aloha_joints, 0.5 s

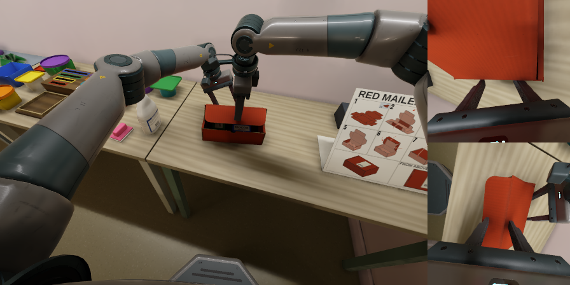R joints 103 18 -99 95 -88 82 -13, 640 -24 945, 16 -1 -99, 99 0 16, 57. L joints 88 9 -102 44 -61 68 -152, 795 12 833, 0 -41 -91, 0 91 -41, 80. Torso joints 630. Base. Camera 134 9 1351, 64 7 -76, 11 -99 0
[1.540, 0.163, -1.778, 0.772, -1.067, 1.180, -2.645, 0.62, 1.796, 0.310, -1.734, 1.661, -1.532, 1.427, -0.225, 0.44, 0.630, 0.000, 0.000, 0.000]

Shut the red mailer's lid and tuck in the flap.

[1.540, 0.162, -1.778, 0.768, -1.066, 1.181, -2.647, 0.62, 1.778, 0.332, -1.811, 1.833, -1.844, 1.328, -0.013, 0.44, 0.630, 0.000, 0.000, 0.000]
